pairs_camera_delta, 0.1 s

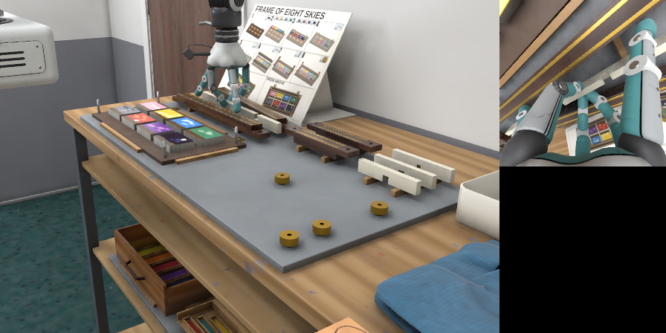R -55 -168 1338, 0 94 35, 85 -19 49, 9, tips 0 -11 147, 102 -33 138, 7 11 146, -7 11 146, -102 -33 138. Base. Camera 369, 0 -93 -36

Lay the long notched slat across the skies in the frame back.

position x=+0 y=+0 z=+0 grip=-9 thumb thumb_x=+0 thumb_y=+11 thumb_z=-6 index index_x=-1 index_y=+0 index_z=+0 middle middle_x=-4 middle_y=-7 middle_z=-5 ring ring_x=+4 ring_y=-7 ring_z=-4 little little_x=+6 little_y=+2 little_z=+4
